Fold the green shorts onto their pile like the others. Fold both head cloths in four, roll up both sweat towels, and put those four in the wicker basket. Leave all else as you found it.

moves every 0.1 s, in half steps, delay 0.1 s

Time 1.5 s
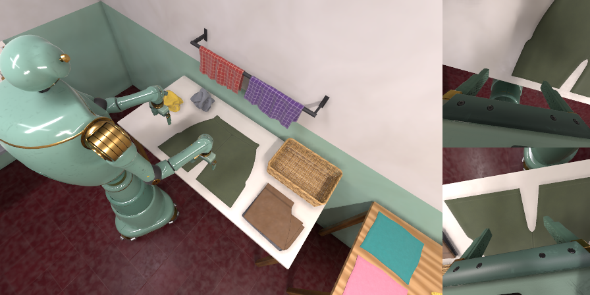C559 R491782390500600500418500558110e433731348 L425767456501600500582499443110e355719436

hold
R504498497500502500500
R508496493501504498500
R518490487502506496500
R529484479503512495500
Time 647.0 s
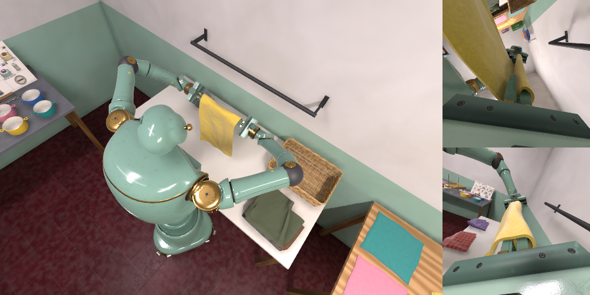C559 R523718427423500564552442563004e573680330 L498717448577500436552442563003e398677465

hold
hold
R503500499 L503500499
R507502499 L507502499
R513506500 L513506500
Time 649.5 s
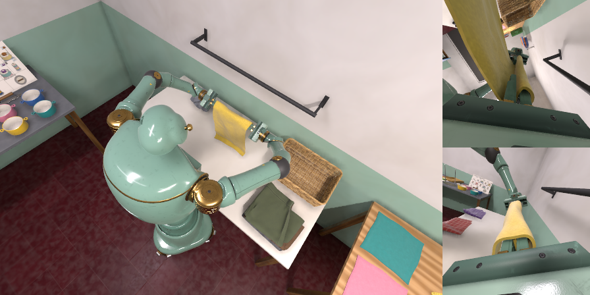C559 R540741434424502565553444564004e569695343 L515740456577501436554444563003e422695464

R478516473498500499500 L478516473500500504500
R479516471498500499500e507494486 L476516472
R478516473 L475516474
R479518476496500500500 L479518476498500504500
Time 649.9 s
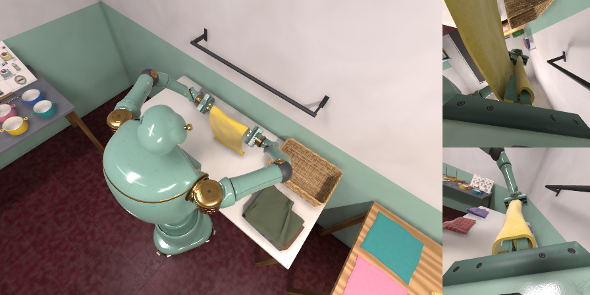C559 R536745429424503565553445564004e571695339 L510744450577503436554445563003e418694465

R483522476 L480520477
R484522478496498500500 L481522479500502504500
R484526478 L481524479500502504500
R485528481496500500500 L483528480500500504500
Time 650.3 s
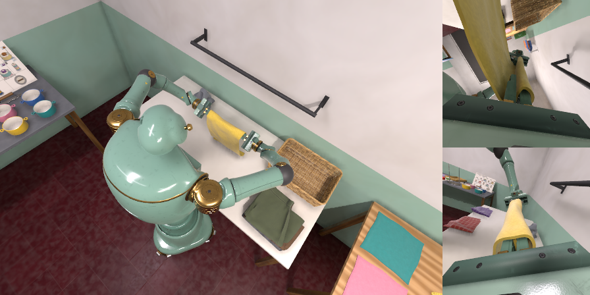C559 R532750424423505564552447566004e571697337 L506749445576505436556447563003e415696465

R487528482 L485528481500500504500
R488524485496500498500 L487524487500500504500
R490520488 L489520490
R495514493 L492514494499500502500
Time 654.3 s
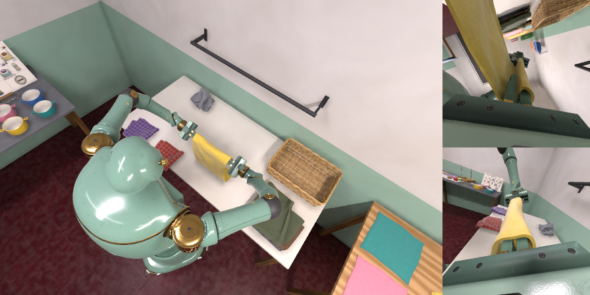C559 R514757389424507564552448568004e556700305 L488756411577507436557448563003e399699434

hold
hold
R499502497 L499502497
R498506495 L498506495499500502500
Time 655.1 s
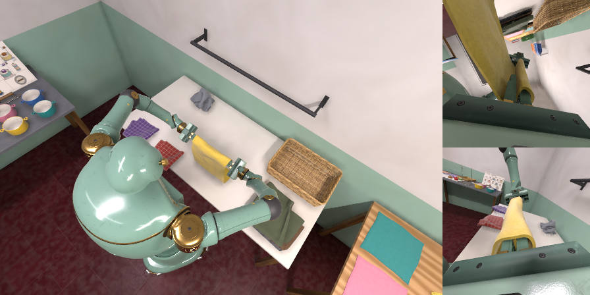C559 R513761387424508564552450569004e556701304 L488760409576508436559450564003e399700433

R495536479492502498500 L492536480500500509500
R494536481494500499500 L492538480501500507500
R491538482494500499500 L491538482499500506500
R491540482491500500500 L490538484500500509500
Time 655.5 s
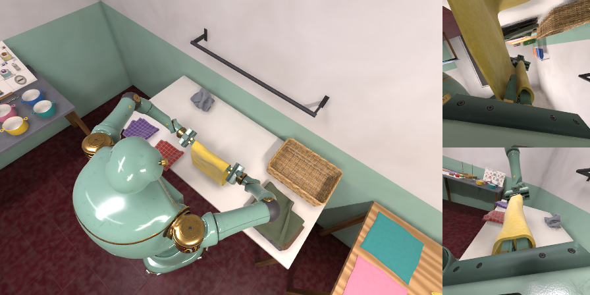C559 R511770383424513564552453571004e556705303 L486769404576512436561454564003e400705432

R492540485491500500500 L489540486500498509500
R491540487492502498500 L489540486499498511500
R491540487490502497500 L488540487499498511500
R491540487489502499500 L488540489499498511500
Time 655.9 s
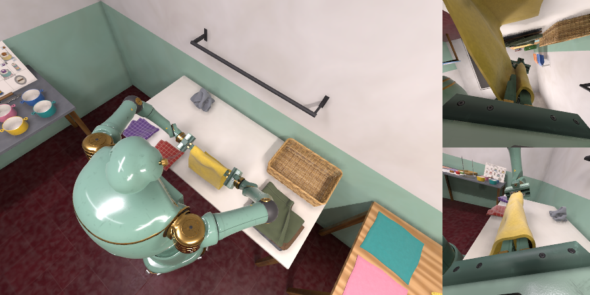C559 R509779380425517563553458574004e554709304 L484778401576517437564458565003e401709431

R490540488489502499500 L489540490499500511500
R490542488489502499500 L489542490499500511500
R492540489489502499500 L488542489501498512500
R493540487489502499500 L488542487501498512500
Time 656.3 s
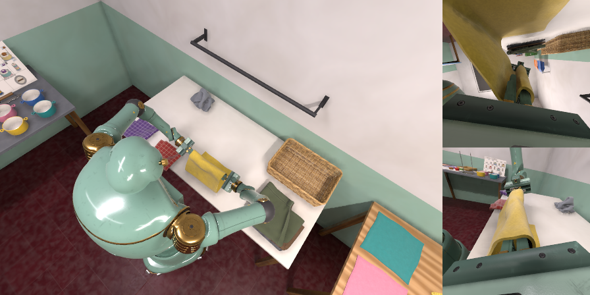C559 R507789377425523563553464576004e552714305 L482788398574523437566464566003e403713430

R493540487490502497500 L489540490499498511500
R491542487488502496500 L489540490499498511500
R492540489487502498500 L489540490499498511500
R494538490489502499500 L489538490499498511500
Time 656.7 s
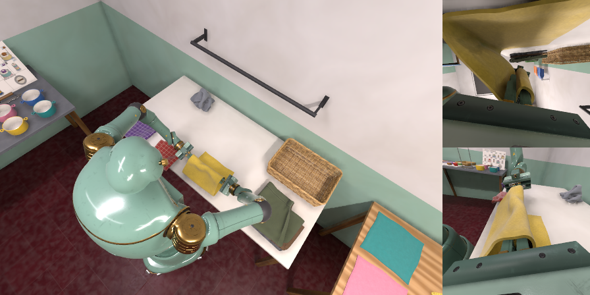C559 R505798375427529562554470579004e550718306 L480797396573528438568470567003e405718428

R494532490492502498500 L490532493500498509500
R496526491494502499500 L492526494501498507500
R498518495494502499500 L495516497501498507500
R500510496 L496510498
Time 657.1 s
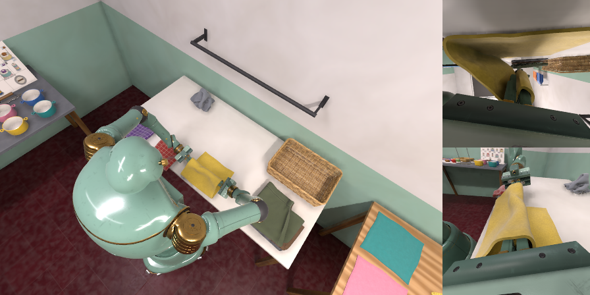C559 R504804373427532561555474579004e548721307 L479803395573532439569474568003e405721426

hold
R501500498
hold
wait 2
R501500498 L497502501499500502500
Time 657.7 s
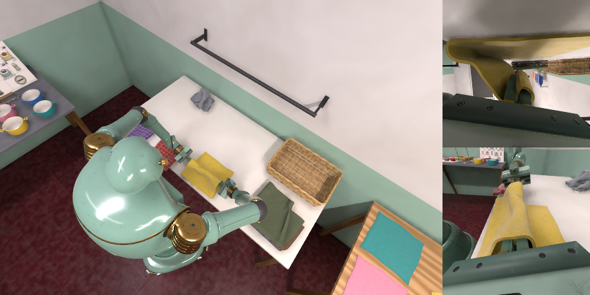C559 R504805373428533561555474579004e548722307 L479804394572532439569474568003e406721426

R503504499498502499500 L497506501
R502510501496502500500 L499510502500498504500
R502514501493502501500 L500514504499498506500
R502516501493502501500 L498516504498498508500
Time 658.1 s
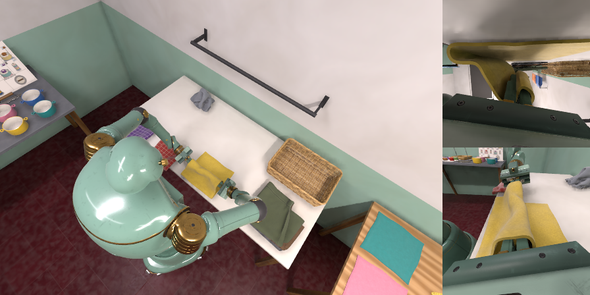C559 R504807373428534560556477580004e547723308 L479806395572534439569476569003e407723425

R504516502493502501500 L499516502498498508500
R503516499493502501500 L499516502499498506500
R503516499494502499500 L499516502499498506500
R502512501496502500500 L499512502497498505500
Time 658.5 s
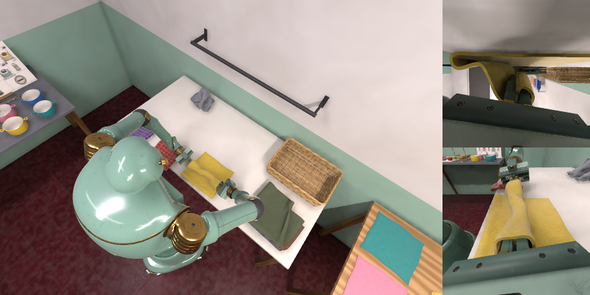C559 R504811374429537560557481580004e545725310 L479810395571537440569481570003e409725424

R503508499 L499506502498498504500
R501502498498502499500 L499502502
L499500502
hold
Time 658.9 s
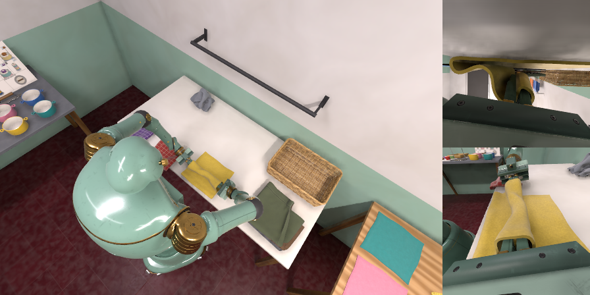C559 R504812374429538560558482580004e545725310 L479811395571537440569482570003e409725423

hold
R503498499500500500508 L497498501500500500510
L497498501500500500509
hold
hold
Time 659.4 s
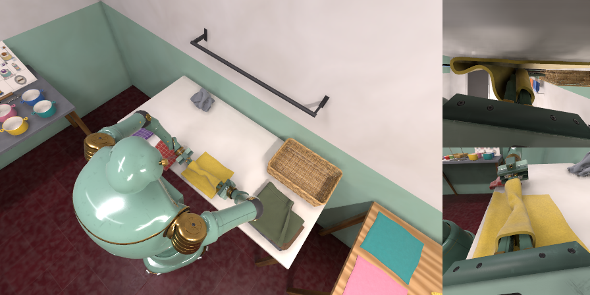C559 R504812374429538560558482580012e545725310 L479811395571537440569482570003e409725423

hold
hold
hold
R501498498 L497498501
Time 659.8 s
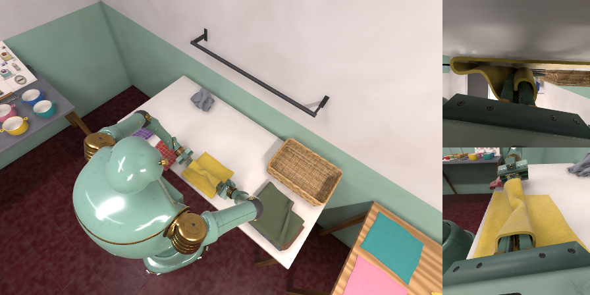C559 R504812374429538560558482580012e545725310 L479811395571537440569482570012e409725423

R504498496 L496498504
R509498491 L489498508
R513496487 L486496511
R517494484 L482494513
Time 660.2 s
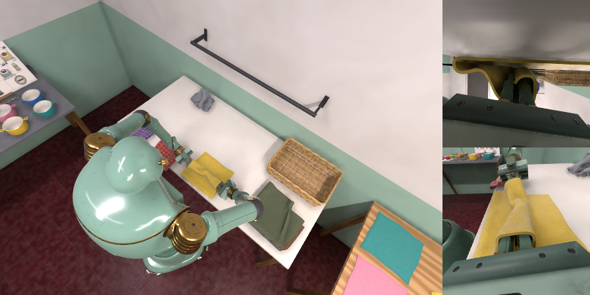C559 R506812372429538560558482580012e546724309 L477811396571537440569482571012e408724424

R521492481 L478492516
R523492480 L477492520
R524494479 L476492521
R525492477 L473492522
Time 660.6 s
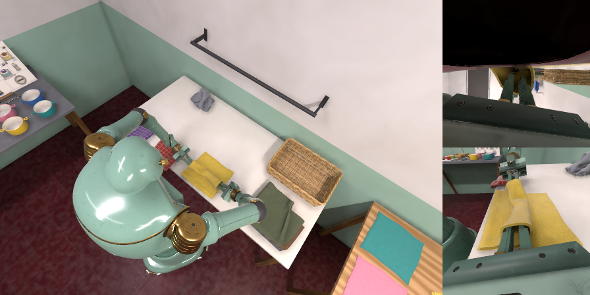C559 R511810368429538560558482580012e548723306 L473809400571537440569482571012e404722426

R525492477 L474492520
R523490480 L475492519
R521490481 L478490518
R518490482 L481490515
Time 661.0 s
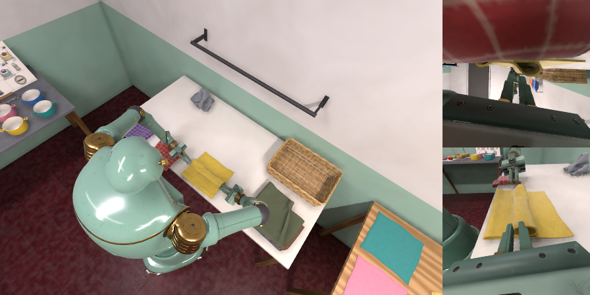C559 R516808364429538560558482579012e551720302 L467808405571537440569482570012e401720427

R516490486 L482488513
R513488488 L487488509
R509488491 L490490506
L494494504
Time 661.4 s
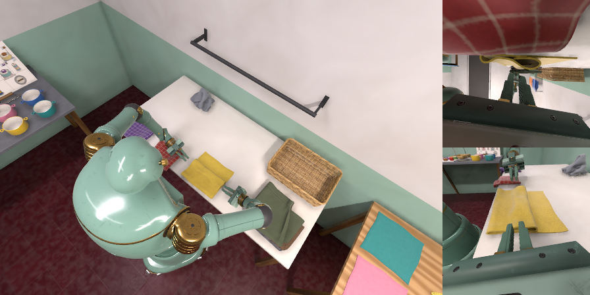C559 R520806361429538560558482580012e552718300 L464805408571537440569482570012e398718429

hold
L500498500
hold
hold
hold
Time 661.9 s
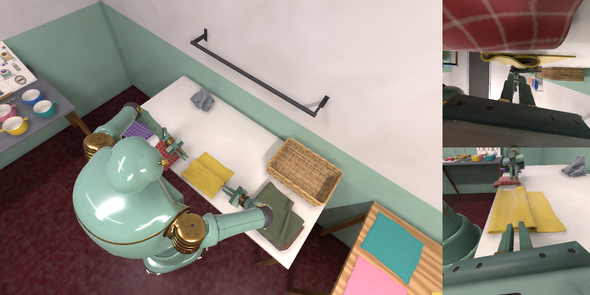C559 R520806360429538560558482580012e553718300 L463805408571537440569482570012e398718429

R500496500501500498500 L501498498503500499500
R501496503502498496500 L503496499505500498500
R502494505505498494500 L504494502506502496500
R501492507507498490503 L507492504509502496503
R502490510510498485500 L509490505514502494500
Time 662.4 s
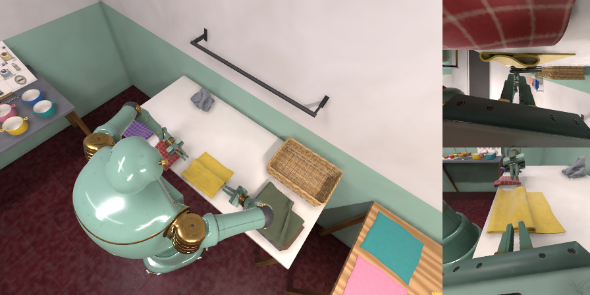C559 R520805361430538560556478580012e553716300 L464804409571538441569478569012e398716429

R501488512511496483500 L512488504520504492500
R503488513513496479500 L513486505523504489500
R503488517516496477505 L517486506526506488505
R502488519516494472500 L519486507530506489500
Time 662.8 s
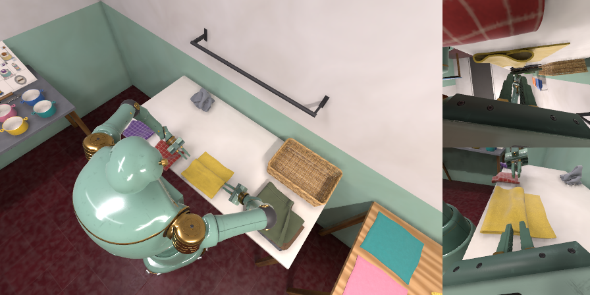C559 R521802364434543562550463578020e555713298 L467801410573542446569463562020e396713431

R503486520517492471503 L520486505533508488503
R503486520518492469500 L520486505532508489500
R501488521516492468503 L519488507532508489503
R502490519514492469500 L519490507532510489500
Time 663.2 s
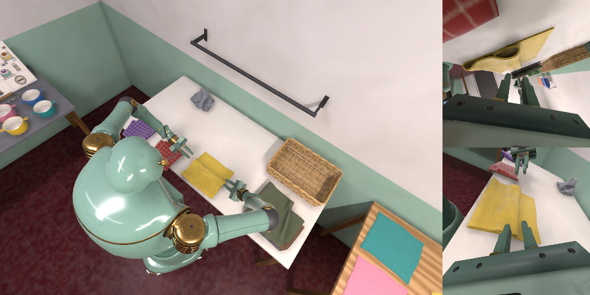C559 R521800369441549564534443574026e556710296 L471799411574548453568443547026e393710432

R502490519514490469503 L520490505533510492503
R503490520513490471500 L520490505532510494500
R503492517513490471503 L517490506532510494503
R501492516511488470500 L515492505532512494500
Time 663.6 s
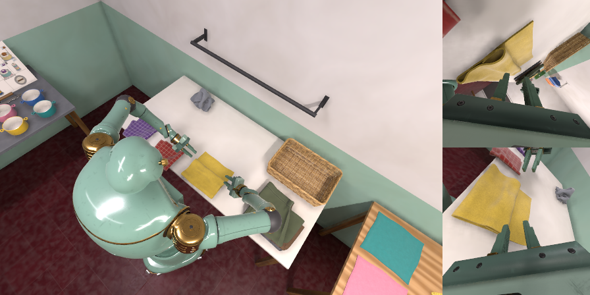C559 R522798373448555566514430570032e557709295 L476797413573555460566429525032e392708432

R501494516509488469503 L514494503531512496503
R501494516508488471500 L514494503530512495500
R500496513508488471503 L516494504529512497503
R500496513508486471500 L514496503530514497500
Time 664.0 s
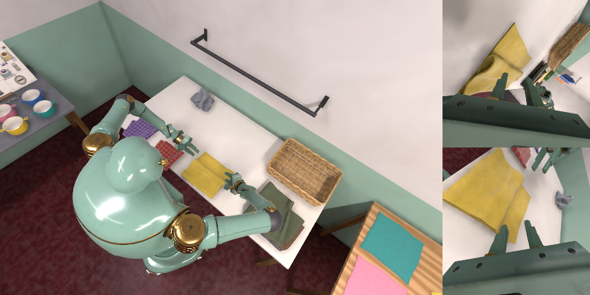C559 R522797377456561565490424564038e557707295 L479795414573561467564423501038e392707433

R501498512506486471503 L513498502530514499503
R498498513506486471500 L511498501530516499500
R496498512506484471503 L511498501529516501503
R497498510503484472500 L511500501529516501500
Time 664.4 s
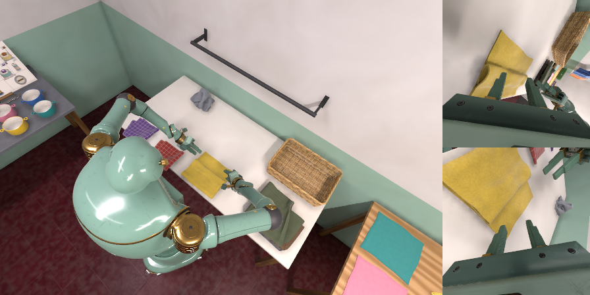C559 R522796380463567564466426558044e557706298 L482795414570567474562426476044e395705433

R498500508503484472503 L510500498529518501503
R496502507502482474500 L508502497526518502500
R496502507500480473503 L508502497525518504503
R497502505500480473500 L506502496527518505500
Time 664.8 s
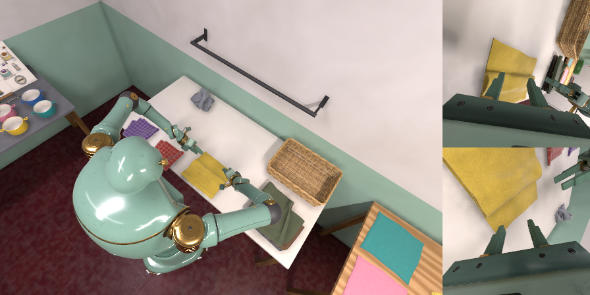C559 R522796382468572561446433551047e557703302 L484795414566572479559432456047e398703433

R496504504499480475503 L506502496526520506503
R491504504499480475500 L504504496524522505500
R494504504499480475503 L504504496524522505503
R492504503497478476500 L504504493523522507500
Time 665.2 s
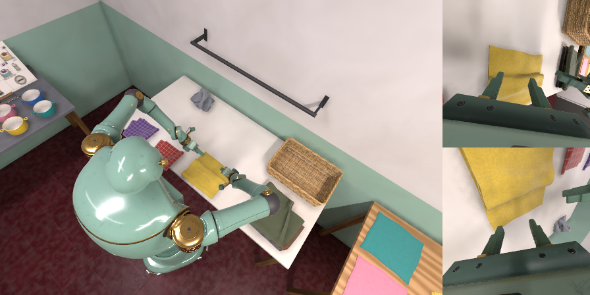C559 R520798383475579556425448540056e554698311 L486796413560578484551447432056e408697432

R492504503497476476503 L504506493523522507500
R493506501496476478500 L502506492521524506500
R492506498496476478503 L500506491521526508506
R492506498496474478500e481484533 L501506489521526508500e536486487
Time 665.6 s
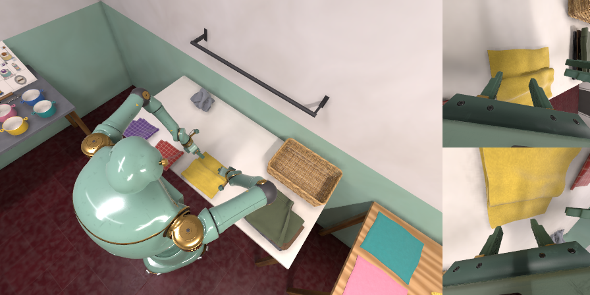C559 R519799383479584550411463525062e549692321 L486798412553584488540462416062e418692430

R489506499495474479503e486492524 L501506489521526508500e522494491
R487506498495474479500e486496520 L499506488518526509500e522496491
R488506496495472479503e486496520 L498506490518528509505e522496491
R488506496494470481500e486496520 L497506487518530509500e523496489
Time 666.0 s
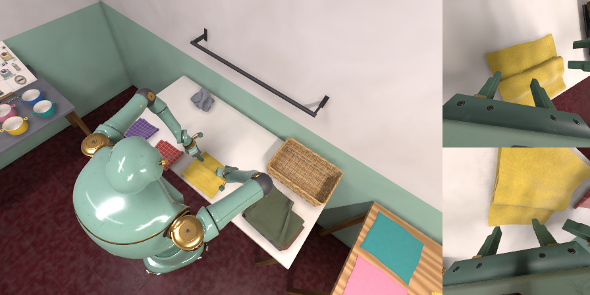C559 R517800383483588544403477510065e547691324 L486799410547588490526476406062e422691428

R490506497493470483503e486496520 L497506487517530511503e523496489
R490504497493470483500e483494520 L497504487517530511500e523496489
R488506494493470483503e484496519 L497506487515530510503e521498490
R488504494493468483500e484498519 L496506487513532509500e522498488
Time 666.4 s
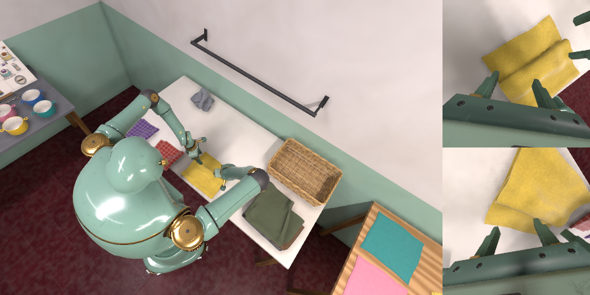C559 R514802382487593535402492485074e543690329 L486801407537593493502492400073e427690426

R488504494493468483500e485498517 L494506486513534509503e522498488
R488504494492466485500e485498517 L496504487515534510500e522498487
R488504492491466487506e485498517 L496504487512534511503e520498488
R488504492493466487500e486500515 L494502486511534510500e516500490
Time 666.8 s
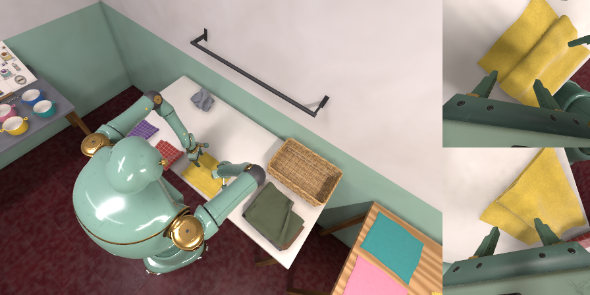C559 R512803381490596526408501460080e540690333 L485802404529596495476502403079e432690423

R490502493493466487500e492506507 L494502486511534510503e509506496
R490502493493468487500e499512502 L495502488511532510500e504512497
R490502493492470489504e501514498 L494504490509530509500e500514500
R492502494493474492500e502516496 L494502490505526507500e495514502
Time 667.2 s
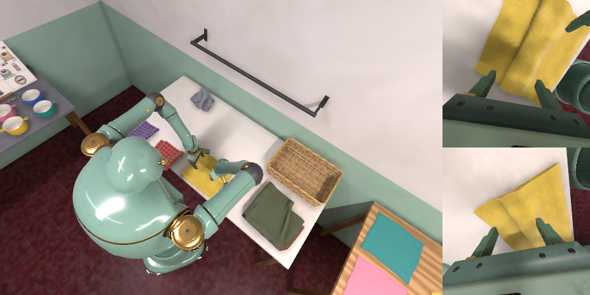C559 R510804379493598519422507438084e539692334 L484803401520598497452507412082e433692422

R494500495495478493500e505516494 L495500493505522507500e492516503
R494500495496482496500e505512494 L496500494504518506500e495514502
R496500496496486498500e505510494 L496500494503514504503
R498498499499492497500 L497500496502510501500e494508504
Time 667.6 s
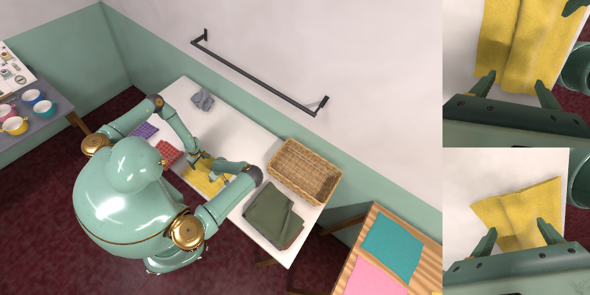C559 R508804378495599514433507426084e540695333 L483803400515599497439507421082e432694423

R498500499499496497500e503510495 L499500497502506501500e491512504
Le495508502
hold
hold
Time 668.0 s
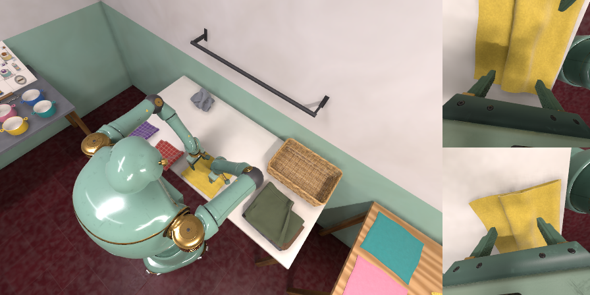C559 R508804378496599513436507424084e540696332 L483804399514599498436507424085e431696423

hold
hold
R500504500499500502500 L500504500499500502500e497510501
R501510503496500503500e504522493 L502510501496500504500e495522502
R501520503494500504500e503538490 L502520501495500506500e492534498
